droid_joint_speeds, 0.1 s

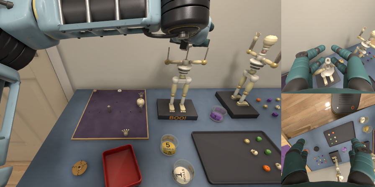R joints 162 46 -125 85 -45 116 125, 381 -281 298, 0 0 -100, 0 100 0, 112, tips 19 -66 131, 19 66 131, -19 66 131, -19 -66 131. L joints 131 27 -96 102 -115 74 -13, 569 31 297, 91 -8 -41, -9 -100 0, 14, tips 19 15 131, 19 -15 131, -19 -16 131, -19 15 131. Torso joints 449. Base. Head 20 37. Camera 134 29 403, 75 27 -61, 34 -94 0

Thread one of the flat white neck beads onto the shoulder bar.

[0.00, 0.00, 0.00, 0.01, 0.00, -0.01, 0.00, 0.00, 0.000, 0.000, 0.000, 0.000, 0.000, 0.000, 0.000, 0.000, 0.000, 0.000, 0.000, 0.000, -0.06, 0.03, -0.13, 0.20, -0.16, -0.04, 0.23, 0.87, 0.000, 0.000, 0.000, 0.000, 0.000, 0.000, 0.000, 0.000, 0.000, 0.000, 0.000, 0.000, 0.002, 0.000, 0.000, 0.00, 0.00, 0.00]
